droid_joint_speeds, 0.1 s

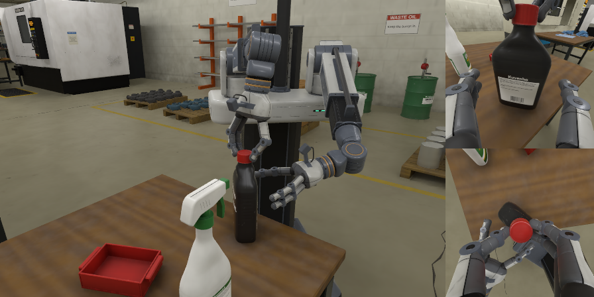R joints 3 98 51 -9 -92 136, 536 -234 225, 8 -16 -98, -77 -64 5, 30, tips 0 -23 145, 12 23 146, -12 24 146. L joints -14 65 96 86 -66 -21, 530 -180 128, 11 -97 -23, -99 -11 1, 126, tips 0 76 145, 12 -74 147, -12 -74 147. Torso joints 645. Camera 1208 -343 489, -93 7 -35, 8 100 -2

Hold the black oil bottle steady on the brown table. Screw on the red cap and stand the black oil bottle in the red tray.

[0.03, 0.18, 0.020, 0.03, -0.17, -0.12, 0.88, 0.000, 0.000, 0.000, 0.000, 0.000, 0.000, 0.000, 0.000, 0.000, 0.27, 0.04, -0.060, -0.12, -0.25, 0.01, 0.00, 0.000, 0.000, 0.000, 0.000, 0.000, 0.000, 0.000, 0.000, 0.000, 0.001]
